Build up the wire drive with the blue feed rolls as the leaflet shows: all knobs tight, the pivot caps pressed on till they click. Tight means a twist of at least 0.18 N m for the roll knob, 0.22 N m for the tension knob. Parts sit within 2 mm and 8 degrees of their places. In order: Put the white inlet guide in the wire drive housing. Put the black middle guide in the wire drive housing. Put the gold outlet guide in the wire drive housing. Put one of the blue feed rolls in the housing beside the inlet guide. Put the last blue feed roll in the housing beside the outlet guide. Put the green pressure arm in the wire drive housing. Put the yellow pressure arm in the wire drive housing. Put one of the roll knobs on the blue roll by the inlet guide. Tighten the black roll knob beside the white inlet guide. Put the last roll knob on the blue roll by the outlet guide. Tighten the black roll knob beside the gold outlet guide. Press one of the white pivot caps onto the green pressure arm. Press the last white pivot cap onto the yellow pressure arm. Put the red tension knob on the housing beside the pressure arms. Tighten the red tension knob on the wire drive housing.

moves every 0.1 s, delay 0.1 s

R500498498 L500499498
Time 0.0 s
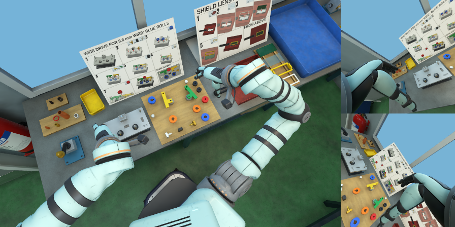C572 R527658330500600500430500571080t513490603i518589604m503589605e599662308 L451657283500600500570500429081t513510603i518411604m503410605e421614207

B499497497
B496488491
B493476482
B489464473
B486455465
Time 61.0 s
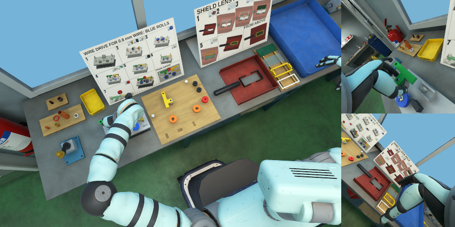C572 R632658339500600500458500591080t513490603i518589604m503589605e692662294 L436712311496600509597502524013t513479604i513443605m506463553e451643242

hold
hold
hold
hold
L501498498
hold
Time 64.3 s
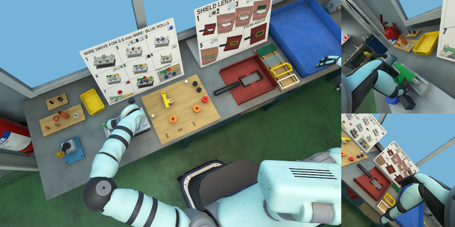C572 R631658339500600500458500591080t513490603i518589604m503589605e692662294 L436723311497599510598501522013t514479604i513442605m506463553e449648244

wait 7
Lt502479493i503521493
Lt500496499i500504499
Lt500501500i500499500
Lt499502500i499499500
Lt500502500i500499500
Lt499503500i500499500
Lt499506500i500497500m500501503
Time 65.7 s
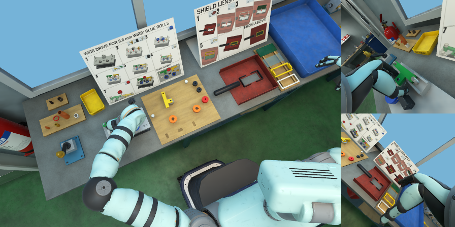C572 R632658339500600500458500591080t513490603i518589604m503589605e692662294 L436723310497599510598501522017t515481604i513439606m506463553e449648244

Lt498505500i500496500m500500505
L500499499t497505500i499498500m500500505
Li500501500m500500505
L500494499t496503500m500500504
L500484498t496502500m500500503
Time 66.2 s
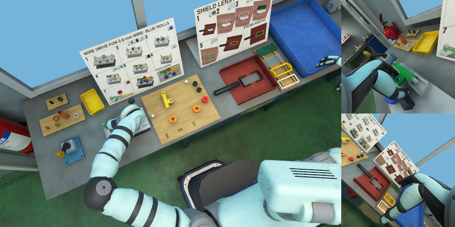C572 R632658339500600500458500591080t513490603i518589604m503589605e692662294 L436723311497599510597501522022t514485604i513436606m506463559e449648244

L502472499500502500500m500500502
L507463502500504501500t498500500
L515464508499509501500t501498500
L530478518498519501500
L541490525497526502500t502499500i500499500
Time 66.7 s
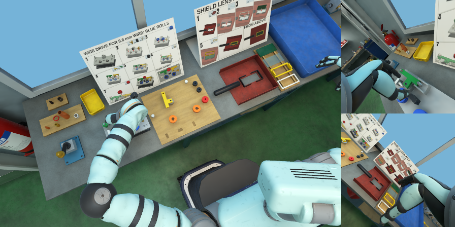C572 R632657339500600500458500591080t513490603i518589604m503589605e692662294 L441708313497599510599502511022t511486604i513438606m506463562e451642241

L544496527497529502500
L545498527497529501500
L545499526498529500500
L545499526498529500500
L545498526498530500500
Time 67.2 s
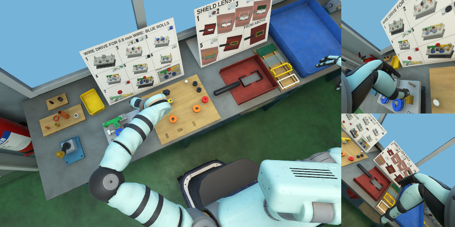C572 R632658339500600500458500591080t513490603i518589604m503589605e692662294 L466707328498600505591504458022t513485604i513437606m506463562e455642251

L545499526498530500500
L545501527498529499500
L543507525499528499500
L537519521499524499500
L527530516499518498500e507521518
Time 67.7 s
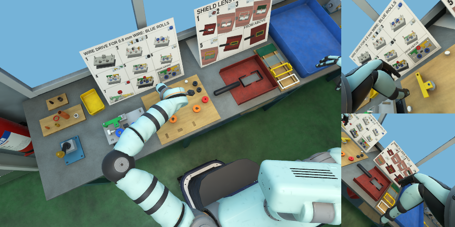C572 R632658339500600500458500591080t513490603i518589604m503589605e692662294 L490709343499600501556501417022t513485604i513437606m506463562e460648262

L515538509500511498500
L506538503501505499500
L501531499
L500521498
L499510498
